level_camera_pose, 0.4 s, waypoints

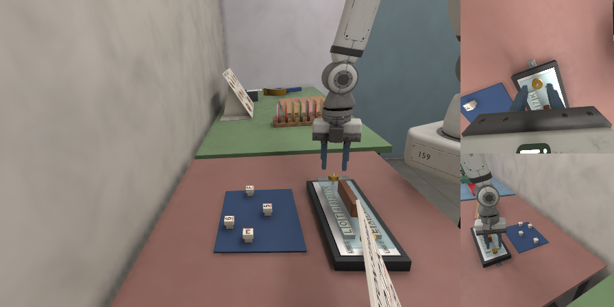R 247 312 648, 0 100 -1, 94 0 -35, 38. Base. Camera 397, -3 37 93, 100 9 0
R562578412500600499594500465038 B500500500

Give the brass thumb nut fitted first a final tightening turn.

R562584412500600500596500471038
